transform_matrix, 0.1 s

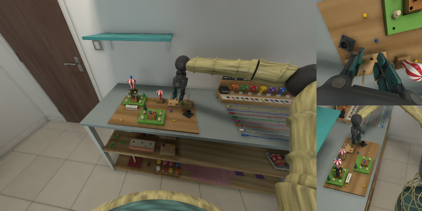R 769 -130 127, -1 0 -100, 60 80 0, 36. Camera 136 0 554, 78 1 -62, 1 -100 0
matrix: -0.803 0.596 -0.007 0.769 0.596 0.803 0.004 -0.130 0.008 -0.001 -1.000 0.127; gripper: 0.036

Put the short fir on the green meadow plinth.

matrix: -0.894 0.448 -0.007 0.791 0.448 0.894 -0.001 -0.163 0.006 -0.004 -1.000 0.120
